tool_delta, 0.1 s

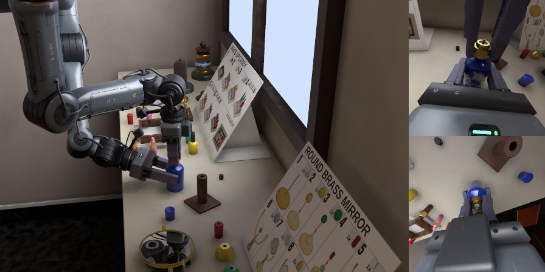R -90 700 1244, 0 100 0, -11 0 -99, 26. L -89 749 1244, 96 25 -15, -15 1 -99, 50. Base. Camera 799, 0 45 89, 100 1 0

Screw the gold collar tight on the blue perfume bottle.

R501499500501500544474 L501500500500500499490
